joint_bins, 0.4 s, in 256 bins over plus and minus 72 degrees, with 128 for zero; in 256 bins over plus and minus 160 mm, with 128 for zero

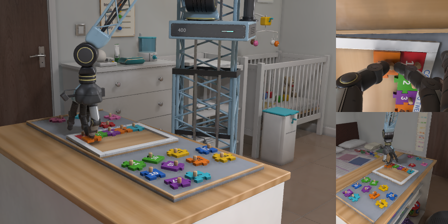R joints -3 69 -34 96 61 36 58, 683 -254 57, -1 0 -100, -58 -81 0, 7, tips 0 -17 175, 30 100 175, 0 13 177, -30 98 175. Torso joints 766. Base. Camera 1973 451 480, -93 -29 -24, -30 95 1

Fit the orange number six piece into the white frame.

129 129 129 128 128 127 128 0 128 128 128 128 128 128 128 128 128 128 128 128 128 128 128 128
